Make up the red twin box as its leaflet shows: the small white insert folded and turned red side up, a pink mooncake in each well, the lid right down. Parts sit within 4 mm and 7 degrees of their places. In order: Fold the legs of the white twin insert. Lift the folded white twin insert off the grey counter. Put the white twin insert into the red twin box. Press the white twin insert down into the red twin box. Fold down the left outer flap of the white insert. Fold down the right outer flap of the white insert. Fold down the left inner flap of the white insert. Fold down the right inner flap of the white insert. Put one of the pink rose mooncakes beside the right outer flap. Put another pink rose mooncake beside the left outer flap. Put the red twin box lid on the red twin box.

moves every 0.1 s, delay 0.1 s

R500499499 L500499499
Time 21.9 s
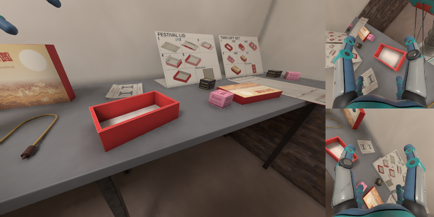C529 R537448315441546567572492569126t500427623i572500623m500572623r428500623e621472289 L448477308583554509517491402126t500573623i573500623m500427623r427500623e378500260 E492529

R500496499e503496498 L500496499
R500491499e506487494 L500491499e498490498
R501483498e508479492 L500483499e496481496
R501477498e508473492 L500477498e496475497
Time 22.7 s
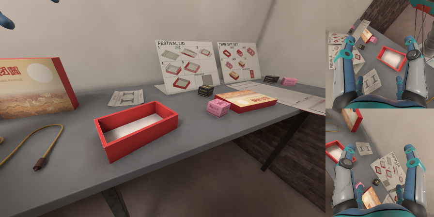C529 R537446314441546567572492569126t500427623i572500623m500572623r428500623e624468286 L448476308583554509517491402126t500573623i573500623m500427623r427500623e376498259 E492529

R500480499e502480497 L501481499e499481499
R500482499e502481497 L500482499e499482498
R500482499e503481497 L500481499e499481498
R500480499e503479497 L500480499e499480498
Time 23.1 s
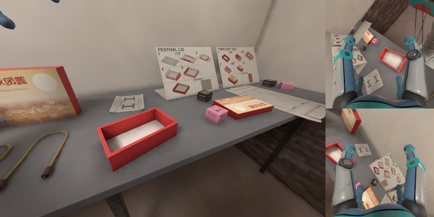C529 R537446315441546567572492569126t500427623i572500623m500572623r428500623e625467284 L448476308583554509517491402126t500573623i573500623m500427623r427500623e376497259 E492529

R500479499e503478496 L500479499e499479498
R500479499e503477496 L500479499e499479498
R500483499e504479495 L500483499e499481497
R500489499e505485495 L500489499e498486496
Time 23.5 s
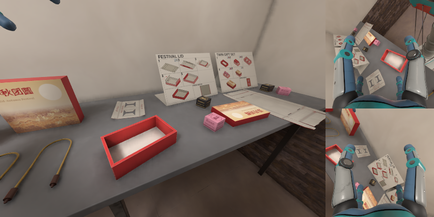C529 R537447315441546567572492569126t500427623i572500623m500572623r428500623e626466283 L448476308583554509517491402126t500573623i573500623m500427623r427500623e375497258 E492529

Re503493497
hold
hold
hold
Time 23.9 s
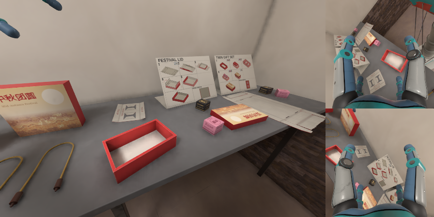C529 R537449315441546567572492569126t500427623i572500623m500572623r428500623e628466281 L448479308583555509517491402126t500573623i573500623m500427623r427500623e375497257 E492529

hold
B499500499
B496500493
B492500484
B488500473
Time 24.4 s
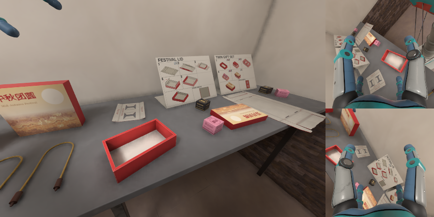C529 R537449315441546567572492569126t500427623i572500623m500572623r428500623e628466281 L448478308583554509517491402126t500573623i573500623m500427623r427500623e375497257 E492529

R502497496 L501497497 B483500464
L501498498 B478499455
L501499499 B474498445
R500499498 B471497433
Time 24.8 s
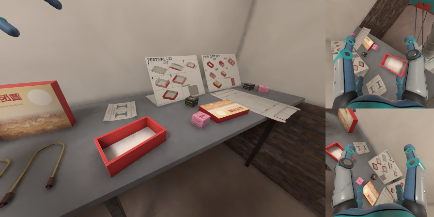C529 R537449315441546567572492569126t500427623i572500623m500572623r428500623e628466281 L448478308583554509517491402126t500573623i573500623m500427623r427500623e375497257 E492529

R501499498 B467497421
L501498500 B464497409
B462496399
R501498498500501500500 L501498499 B461495396
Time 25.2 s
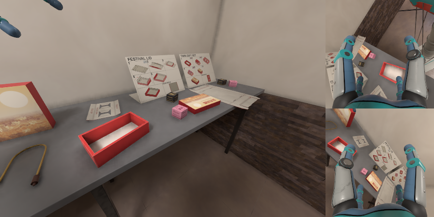C529 R538449315441546567572492569126t500427623i572500623m500572623r428500623e628466281 L449478308583554509517491402126t500573623i573500623m500427623r427500623e375497257 E492529

B461494392
L500499500500501500500 B461493389
B460491389
B460490391
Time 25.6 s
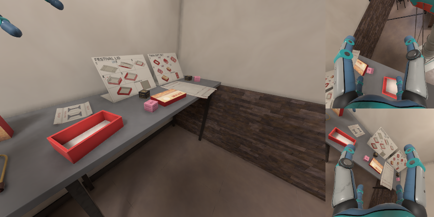C529 R538449315442546567573492568126t500427623i572500623m500572623r428500623e628466281 L449478308583554509517491402126t500573623i573500623m500427623r427500623e375497258 E492529

B462488394
L499499499 B463486397
B465485399
B468484405
